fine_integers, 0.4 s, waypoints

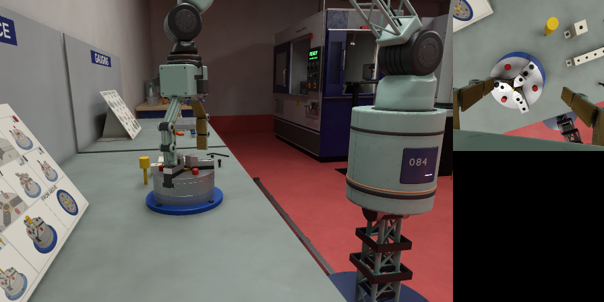R 159 -736 110, 1 0 -100, -88 48 0, 176. Camera 976 -756 307, -96 15 -22, 16 99 -1
15903,-73649,10967,-16011,26975,-30,17600

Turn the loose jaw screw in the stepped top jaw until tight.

14963,-74187,10918,-15710,27160,50,17596
